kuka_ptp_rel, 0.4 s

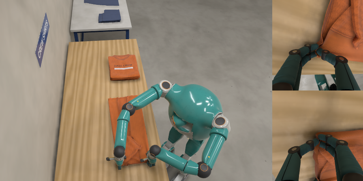R joints 108 38 -89 55 -84 87 -13, 620 -161 821, -9 -14 -99, -61 -78 17, 0, tips 0 -5 142, 12 9 145, -12 9 145. L joints 96 38 -70 95 -93 79 -39, 460 -23 819, -9 -20 -98, -42 -88 22, 0, tips 0 5 141, 12 -6 144, -12 -6 145. Torso joints 413. Base. Camera 1148 433 2375, -52 -46 -72, -68 73 3

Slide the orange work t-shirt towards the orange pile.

R: PTP_REL {A1 1.01, A2 2.62, A3 0.73, A4 3.15, A5 0.66, A6 0.88, A7 0.61}
R: SET_index({index_x 0.0, index_y -1.2, index_z -0.7})
L: PTP_REL {A1 1.75, A2 -0.27, A3 0.68, A4 0.72, A5 1.26, A6 1.74, A7 1.09}
